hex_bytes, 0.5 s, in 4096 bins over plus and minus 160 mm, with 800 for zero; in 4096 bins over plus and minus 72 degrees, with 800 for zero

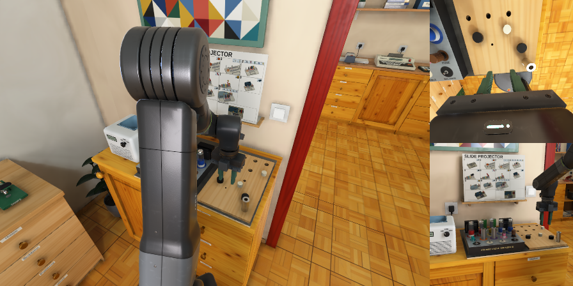R 45 548 540, -1 100 0, 89 1 -46, 38. Base. Camera 689, 0 58 81, 100 0 0

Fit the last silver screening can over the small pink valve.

77BBF496A800800800A77800800800
